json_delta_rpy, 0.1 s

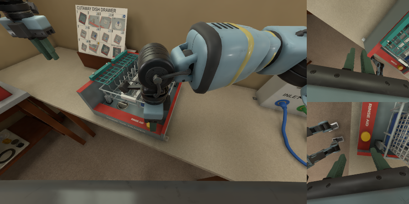R 390 1 181, 1 1 -100, 100 -4 1, 64. L 597 404 310, -1 0 -100, 3 -100 0, 16. Base. Camera 200 0 501, 65 0 -76, 0 -100 0

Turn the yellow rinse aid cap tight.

{"right": {"position": {"x": -13.1, "y": -5.8, "z": 14.3}, "rotation": {"roll": -0.2, "pitch": -0.1, "yaw": 0.0}, "grip": 0.62}}
